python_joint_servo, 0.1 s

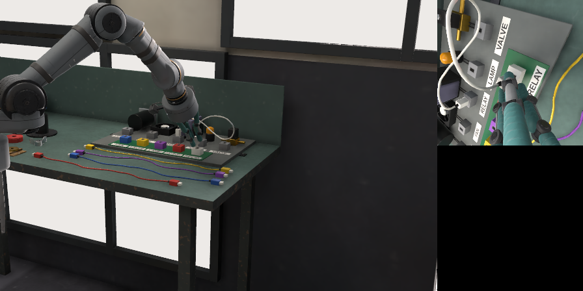R joints 62 -30 44 93 56 24 -62, 658 -356 72, 60 0 -80, -41 -86 -31, 17. Torso joints 746. Base. Camera -859 -1101 555, 88 38 -29, 41 -91 3
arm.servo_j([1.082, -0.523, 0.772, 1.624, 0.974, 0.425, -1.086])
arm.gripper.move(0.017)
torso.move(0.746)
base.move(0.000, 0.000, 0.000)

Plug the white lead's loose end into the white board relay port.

arm.servo_j([1.076, -0.516, 0.789, 1.606, 0.973, 0.426, -1.086])
arm.gripper.move(0.008)
